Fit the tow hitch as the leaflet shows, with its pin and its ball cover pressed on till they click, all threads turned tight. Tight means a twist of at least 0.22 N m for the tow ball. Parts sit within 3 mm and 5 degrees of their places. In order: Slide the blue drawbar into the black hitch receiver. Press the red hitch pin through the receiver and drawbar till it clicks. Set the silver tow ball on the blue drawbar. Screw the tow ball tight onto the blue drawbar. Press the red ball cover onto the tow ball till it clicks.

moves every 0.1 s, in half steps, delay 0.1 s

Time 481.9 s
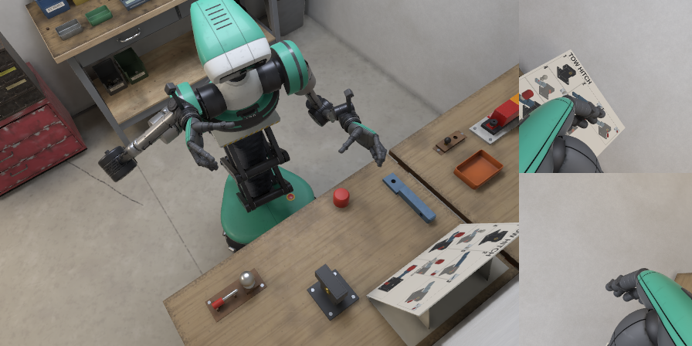C556 R450696407591486461461502408096t515488623i521606624m504606625r487607622l472604602e350752437 L548752428463488408407502537096t515512623i521394624m504394625r487393622l472396602e528823537

hold
R500496502 L500494502
R498486502e504494498 L500484502e484492490
R498472504e504482500 L500472502e472480486
R498460504e504470504 L498460502498500500500e470466488
R498454504e506466502 L498454502e476460488
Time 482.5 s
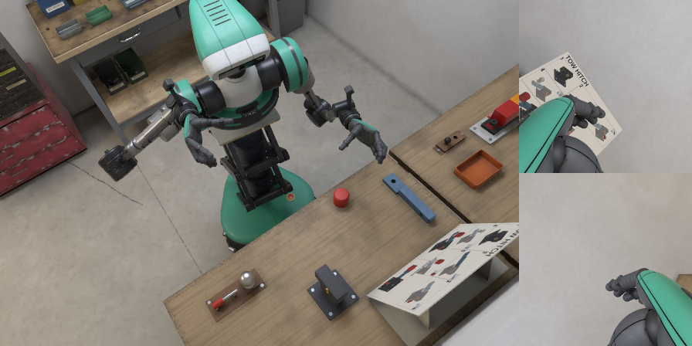C556 R450692408591486462462502408096t515488623i521606624m504606625r487607622l472604602e351750436 L548747429463488408407502537096t515512623i521394624m504394625r487393622l472396602e525821534

R498446502e510462498 L500446502e480456482
R502450500500500500500e508462500 L500448500e484456484
R502458498e502462504 L500456500e484458492
R500460498e500464506 L500462500e486458496
R500462500e500464506 L500464500e486460500
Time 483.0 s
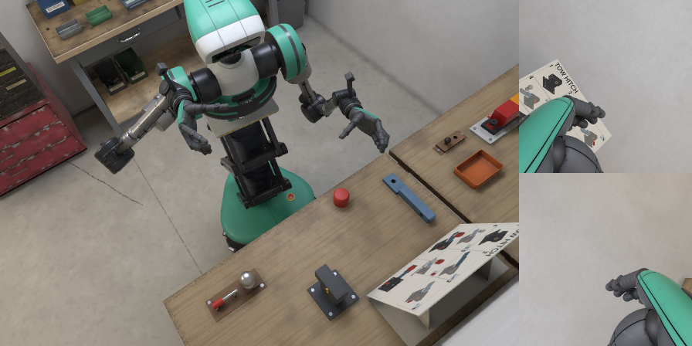C556 R450678408591485462462502408096t515488623i521606624m504606625r487607622l472604602e353740437 L548734429463487408407502537096t515512623i521394624m504394625r487393622l472396602e520809531

R500462500e500464506 L500462500e486458498
R500462498e502464504 L500460500e488458496
R500460498e502464504 L502460500e490458496
R502464498e500464504 L502464498e488460498
R502462500e502462504 L500462498e488458496
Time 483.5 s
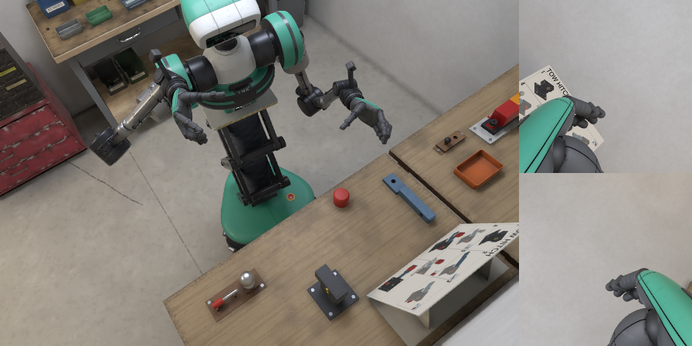C556 R450668408591485462462502408096t515488623i521606624m504606625r487607622l472604602e353730438 L548723429463487408407502537096t515512623i521394624m504394625r487393622l472396602e517798530

R500462500e502464502 L500462500e488458498
R500462498e502464504 L500462500e488458498
R500462498e502462502 L500462500e488458496
R500462498e502464502 L500462500e486458494
R502466498e502466502 L500466500e484460498
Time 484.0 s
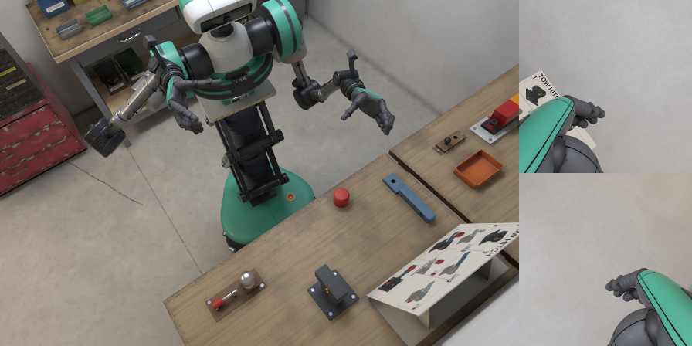C556 R450657408591485462461502408096t515488623i521606624m504606625r487607622l472604602e354720439 L548712429463487408407502537096t515512623i521394624m504394625r487393622l472396602e514786529

R502474500e496468506 L500474498502500500500e482462504
R500486500e498480504 L502486498e484474502
Le488490498
R500502498502500500500
L500498500
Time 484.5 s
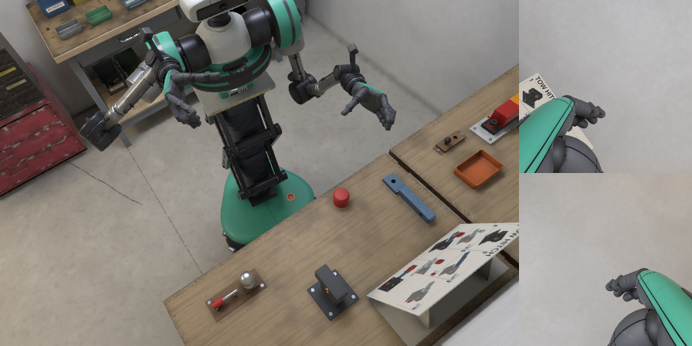C556 R450653408591485462462502408096t515488623i521606624m504606625r487607622l472604602e353713440 L548708428463488408407502537096t515512623i521394624m504394625r487393622l472396602e509778529

hold
hold
B501499501
B506497504
B515494508
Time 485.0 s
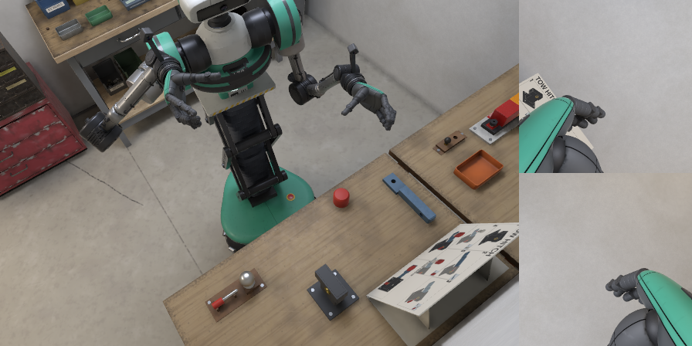C556 R451652407591486462462503408096t515488623i521606624m504606625r487607622l472604602e354714439 L548708428463488408407502537096t515512623i521394624m504394625r487393622l472396602e509779528

B524490513
B530487517
B535485520
B537484521
R500498502 B537484521
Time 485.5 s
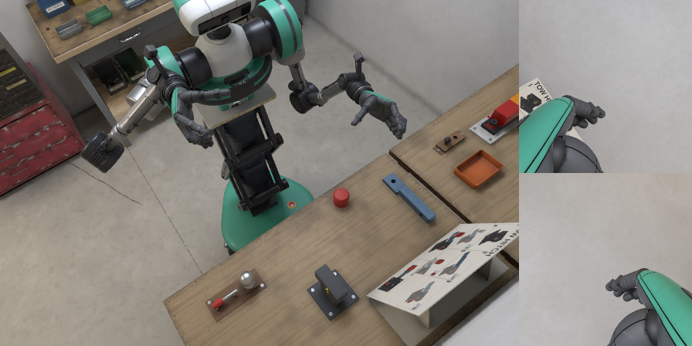C556 R458653391593486467467503406096t515488623i521606624m504606625r487607622l472604602e359714420 L554708418469488406405502531096t515512623i521394624m504394625r487393622l472396602e510779517

B535485520
B531486517
B524489514
B516493510
B508497505
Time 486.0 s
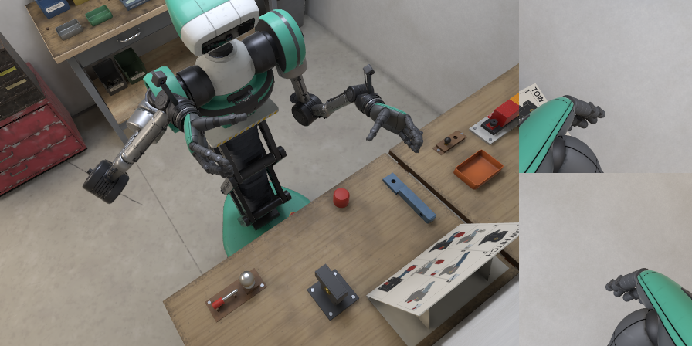C556 R468653373595486473474503404096t515488623i521606624m504606625r487607622l472604602e367714395 L562708406475488404403502525096t515512623i521394624m504394625r487393622l472396602e511779503

hold
hold
hold
hold
hold
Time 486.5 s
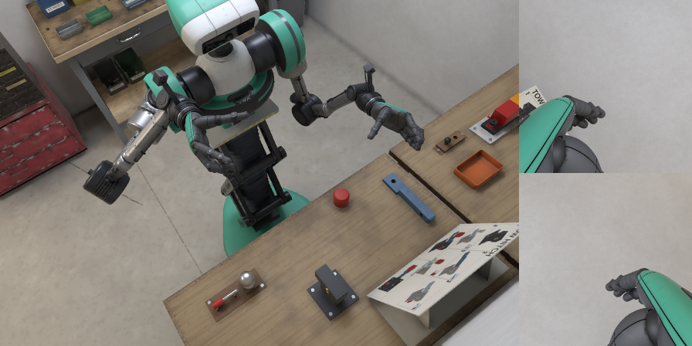C556 R468652374595485474474502403096t515488623i521606624m504606625r487607622l472604602e368714393 L562708408476488404403502524096t515512623i521394624m504394625r487393622l472396602e511779501

hold
hold
hold
hold
hold
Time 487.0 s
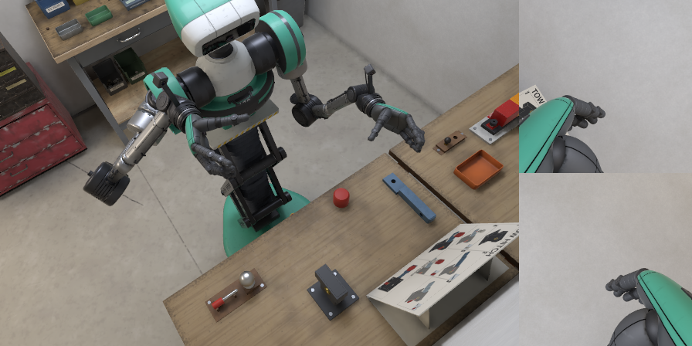C556 R469652373595485474474503403096t515488623i521606624m504606625r487607622l472604602e368714392 L562708407476488404403502524096t515512623i521394624m504394625r487393622l472396602e511779501

hold
Li501500500r500513502l500503502
Li502500500m501500500r501546492l502524507
Li502500500m502500500r502561468l506556494
Lr502550450l507561465
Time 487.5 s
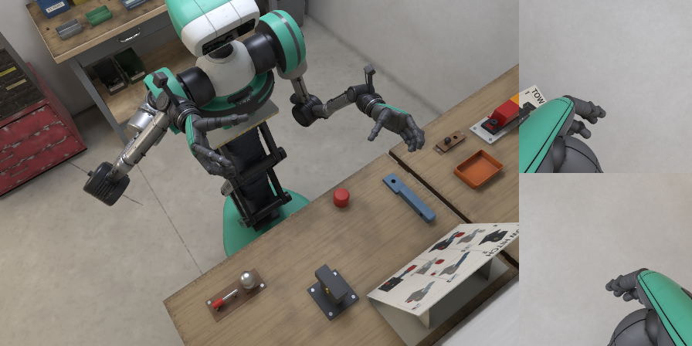C556 R469652373595486474474503403096t515488623i521606624m504606625r487607622l472604602e368714392 L562708407476488404403502524096t515512623i522395624m505394625r488425620l473411608e511779501

Lr501520456l504538454
Lr501504475l501510464
Ll500499488
L500500500t500499500i501503501m500501500r501500496l501499495
L508520506508508498500t500494501i501510501m500507500e536498536
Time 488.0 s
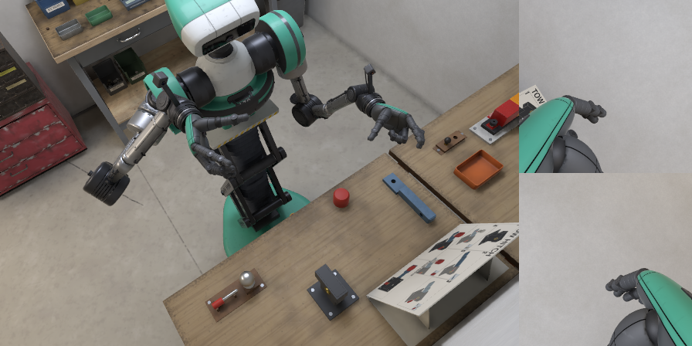C556 R469652373595485474474503403096t515488623i521606624m504606625r487607622l472604602e368714392 L562708407476488404403502524096t515512623i523395624m506394625r490460567l478462562e511779501

L518548512518522494500t500489501i500515501m500512500r500500499e570492574
L530570518528534490500t500485501i500512500m500512500
L536578522536542486500t500487500i500511500m500512500
L534574520538546482500t500488500i500511500m500512500
L530568518536548478500t500494500i500504500m500512500e580446532
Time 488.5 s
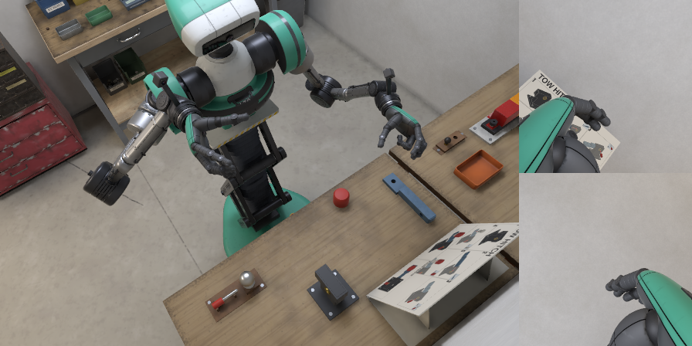C556 R469652373595486474474503403096t515488623i521606624m504606625r487607622l472604602e368714392 L568724411451512414413502550069t515495624i524413626m506410625r490460566l479461560e529774518

L526562514534548474500t500494500i500504500m500505500
L522556512532548470500t500498500i500501500m501500500
L522554510528548468500t501486499i499508499m500505499r500500499l500499498
L522554510526548466500t500498500i500502500m500502500r500500501l500500499
L520552512522548462500i500499500r500500501
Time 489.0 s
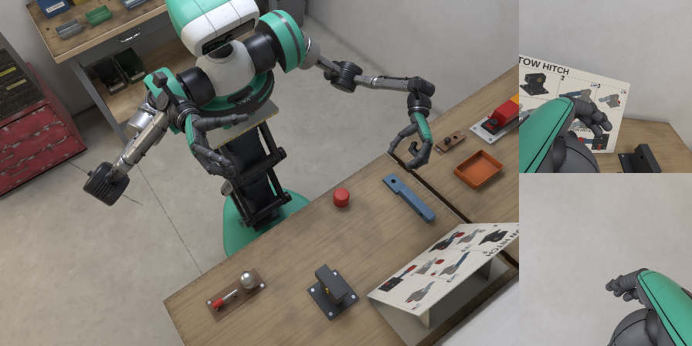C556 R468652373595485474474503403096t515488623i521606624m504606625r487607622l472604602e368714392 L573742416428550451445502583048t516483624i523422625m506420625r490460565l479461559e548760520

L518550512518546460500i501497500r500500501l500500501
L516550510516546460500i500499500
L514550508512548458500
L514550510508548458500
L514552512504546458500
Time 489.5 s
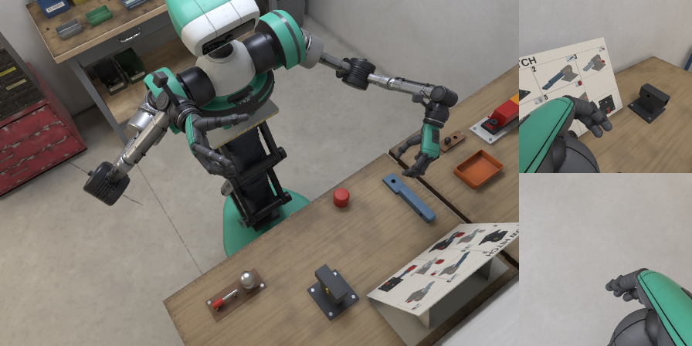C556 R469652373595486474474503403096t515488623i521606624m504606625r487607622l472604602e368714392 L578757420440580492488501599052t515487624i524420625m506420625r490460566l479461560e557749511

L512552512500546456500
L510554514496548456500
L512554516492548458500
L512556516488548460500
L512558518484548460500
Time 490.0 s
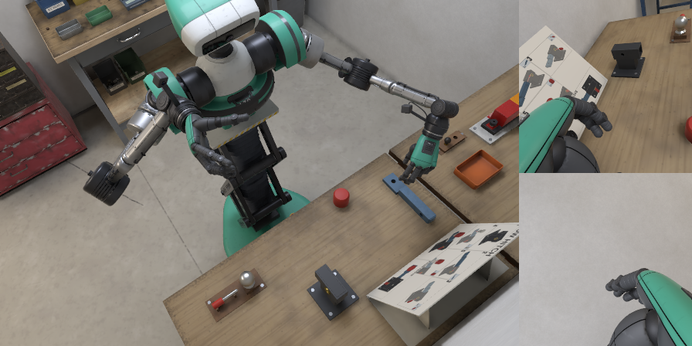C556 R469652373595485474474503403096t515488623i521606624m504606625r487607622l472604602e368714392 L583773424477597507532501595052t515487624i524420625m506420625r490460566l479461560e558746508

L514562520480548462500
L514566522478548464500
L516570522476548466500
L520578522472548470500
L524588522468546472500
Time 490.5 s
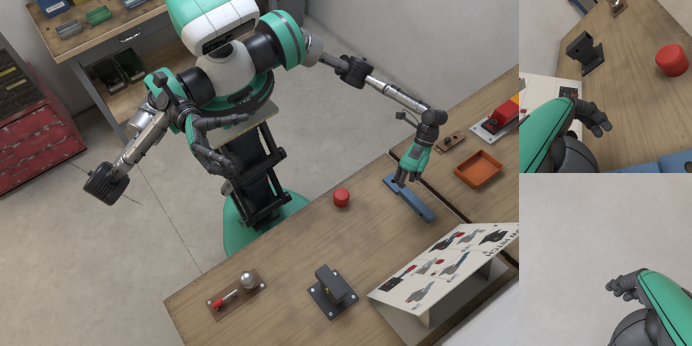C556 R469652373595485474474503403096t515488623i521606624m504606625r487607622l472604602e368714392 L589792429511599489570500571052t515487624i524420625m506420625r490460566l479461560e556750515

L522584512474538478500
L518572502482526486500
L510546496490514492500
hold
hold
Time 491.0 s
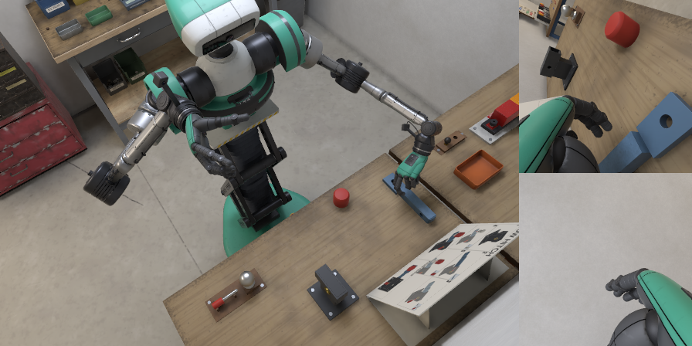C556 R469652373595486474474503403096t515488623i521606624m504606625r487607622l472604602e368714392 L594809430519593468586500551052t515487624i524420625m506420625r490460566l479461560e552755516

L500498502500500500500
hold
L500500500
L504518492
L508542484t500499500i500501500m500501500
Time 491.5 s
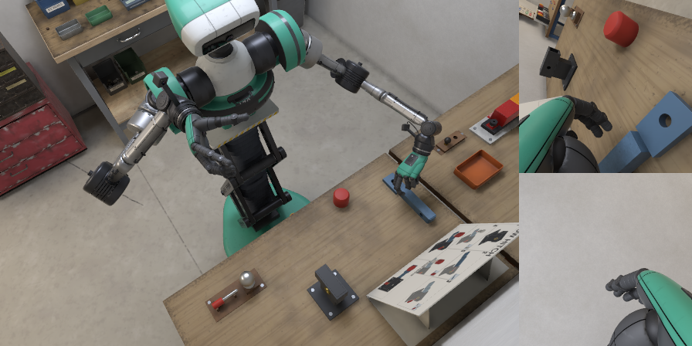C556 R469652373595485474474503403096t515488623i521606624m504606625r487607622l472604602e368714392 L594810430519593468586500551052t515487624i524420625m506420625r490460566l479461560e552755516

L512554480t500495500i500505500m500505500
L512552480
L508536488500500500500t500495500i500505500m500505500
L502514496t500499500i500501500m500501500
Lt501487498i500506499m500506498r500500498l500500499
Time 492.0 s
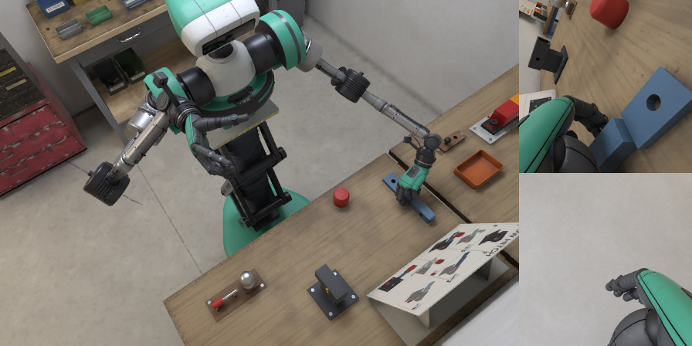C556 R469652373595486474474503403096t515488623i521606624m504606625r487607622l472604602e368714392 L596821425518593467586501551042t515482624i523425625m506425625r490460566l479461560e551755504

Lt502475494i499513498m500512497r500500497l501500497
Lt503465488i499519495m500517494r500500497
Lt505459480i498522493m499520492r500500497l501499497
Lr500500497l501500498
Lt505458479i498523492m499522491r500500497l500500498
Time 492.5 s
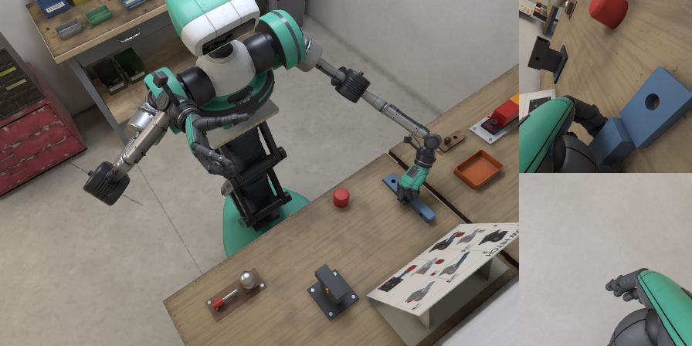C556 R469652373595486474474503403096t515488623i521606624m504606625r487607622l472604602e368714392 L596821426519593468586501551026t516472623i523431624m506431623r490460563l479460556e551755504

Lr500500497l500500498
Lr500500497l500500498
hold
Li497522493r500499498l500499498
hold
L486500486500494500500
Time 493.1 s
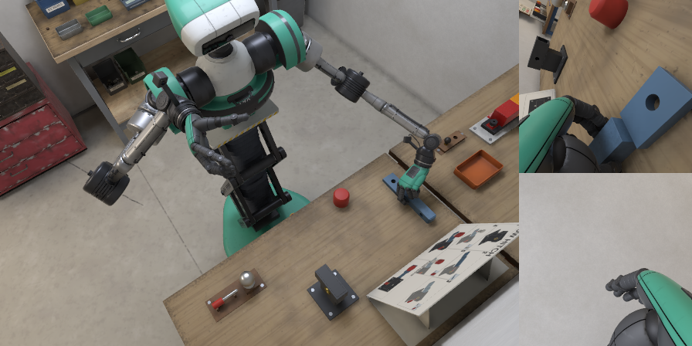C556 R468652373595485474474503403096t515488623i521606624m504606625r487607622l472604602e368714392 L596821426519593468586500551026t516472623i523432624m506432624r490460558l479460553e551755504

L468496464500486500500r499499498l500499499
L450496444500480502500
L440496434498478502500t506455477i498520493m499519492l500499499
L436496432498478500500r500498499
L436496434498478500500
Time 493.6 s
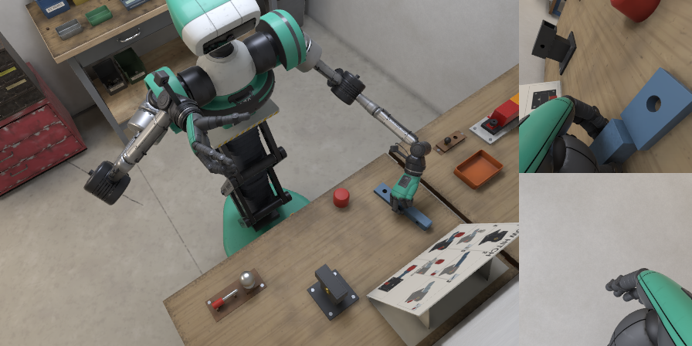C556 R469652374595486474474503403096t515488623i521606624m504606625r487607622l472604602e369714392 L587821415524593472577500564026t516474624i523433625m505433624r490458556l478458551e547759506

L436496436498478502500
L436496438498478502500
L432496440498478500500
L432496442498480500500
L428496446496482502500
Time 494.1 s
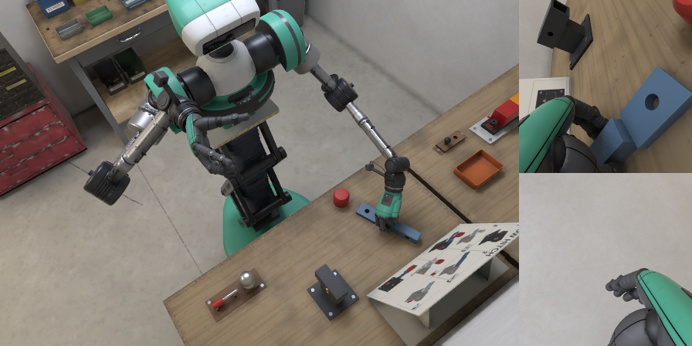C556 R469652373595486474474503403096t515488623i521606624m504606625r487607622l472604602e368714392 L572821400530593478562499578026t516474624i523433625m505434624r490457556l478458551e541764503

L422496454496486502500
L416496466498492502500
L414496478
L418496490498502502500
L424496498498506502500
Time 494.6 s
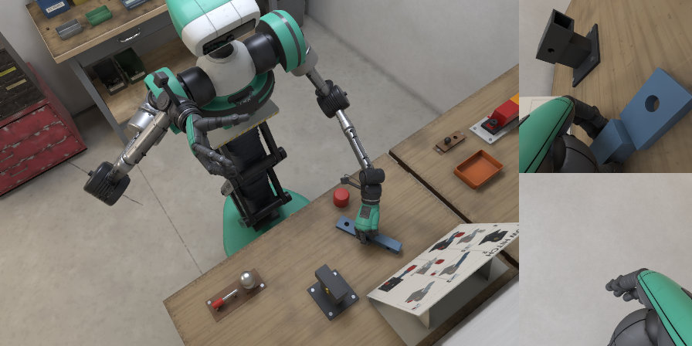C556 R469652373595486474474503403096t515488623i521606624m504606625r487607622l472604602e368714392 L553821391531593480555500583026t515474624i523433625m505433624r490457556l478458551e534769501

L446496502
L472496502
hold
hold
L468498502500504500500
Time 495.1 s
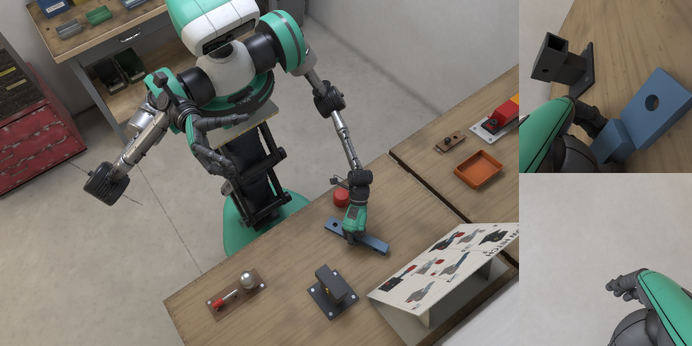C556 R469652373595486474474503403096t515488623i521606624m504606625r487607622l472604602e368714392 L545821391530593478557500582026t516473624i523433625m505433624r490457556l478458551e531771502

L440498504500508500500
L418498506500510502500
L414500508500512502500
L410498508500512502500
L412498506500512502500
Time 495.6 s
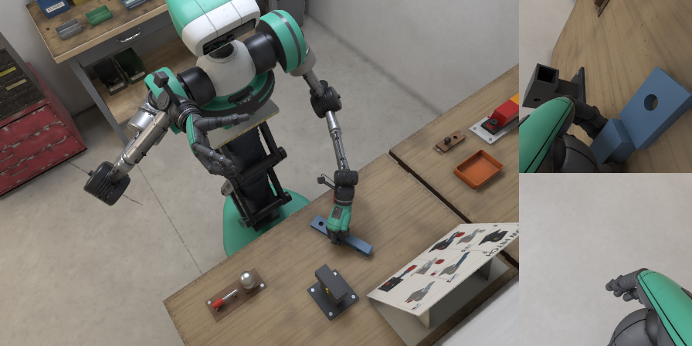C556 R469652373595486474474503403096t515488623i521606624m504606625r487607622l472604602e368714392 L530821392529593476563500578026t515473624i523433625m505433624r490457556l478458551e528773504

L412498506500514502500
L414498504500516502500
L414498496500518502500
L416498488500520502500t505456477m501520490
L418498476500522502500
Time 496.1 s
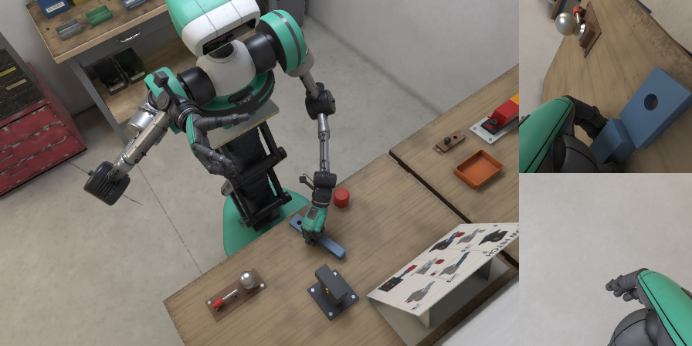C556 R469652373595486474474503403096t515488623i521606624m504606625r487607622l472604602e368714392 L509821392526593473573500568026t516474624i523433625m505433624r490457556l478458551e523775504

L424498466500522502500e492492454
L434500462500522502500m498518491e502484448
L446500466500518502500e500484454
L464500478500510502500
hold
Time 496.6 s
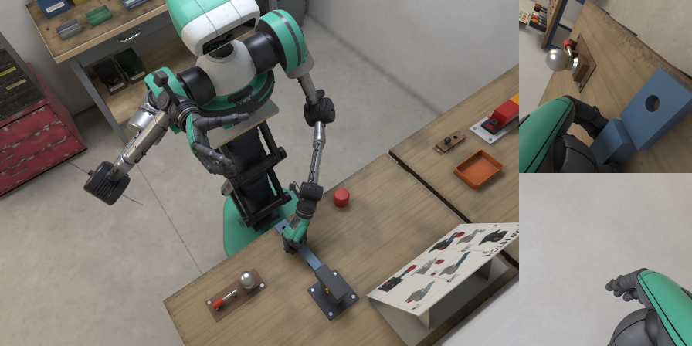C556 R469652373595486474474503403096t515488623i521606624m504606625r487607622l472604602e368713392 L494821384521593469584500555026t516474624i523434625m506434624r490457556l478458551e521773493

L492498498498502502500
L494498498
hold
Lt503465486i498515495m500514494
L498498500500500500500t501487497i499506499m500505498
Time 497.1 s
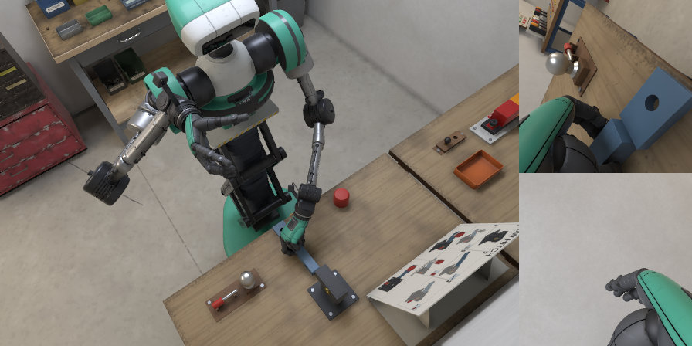C556 R469652373595486474474503403096t515488623i521606624m504606625r487607622l472604602e368713392 L492821383520593468584500554026t515474624i523433625m506433624r490457556l478458551e521773491

Lt500501500i500499500m499500500
L500496500t500501500m500499500
L502496498t500502500i500499500m500499500
L512496486502500502500i500498500m500498500
L522500472506498504500t500506500i500494500m500494500r500501501l500501501
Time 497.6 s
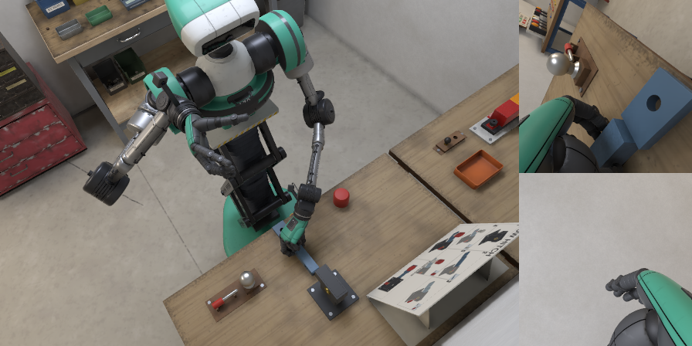C556 R468652373595485474474503403096t515488623i521606624m504606625r487607622l472604602e368713392 L492821383520593469584500554031t515477624i523431625m506431624r490457556l478458551e521772491

L530502464510496506500t500508500i500490500m500491500r500501502l500500503
L530502462512498508500t500503500i501495500m501495501r500502506l501502505
L526502466510498508500i501500500m501500501r500501504l500501503
L520500472506498506500i500504500r500503504l501502505
L512500484504498502500i500503500r500502503
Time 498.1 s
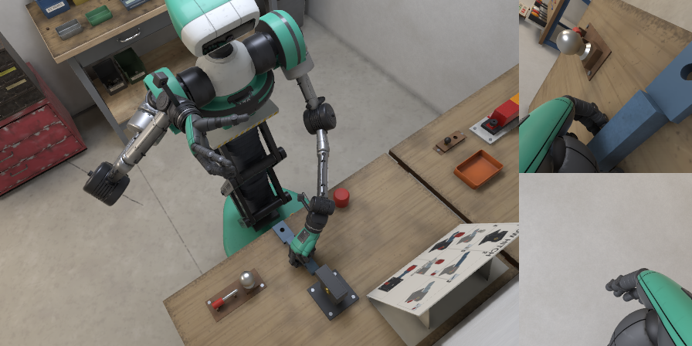C556 R469652373595486474474503403096t515488623i521606624m504606625r487607622l472604602e368713392 L499821374514596477583501556042t515481624i524424625m506425625r490459561l478460555e520767480

Lm500501500r500501503l501501503
Lr500500502l500500502
Lt500498500i500502500m500503500r500499503
Lt500496500i500504500m500505500
Li500504500m500505500
Lt500496500i500499500m500500499
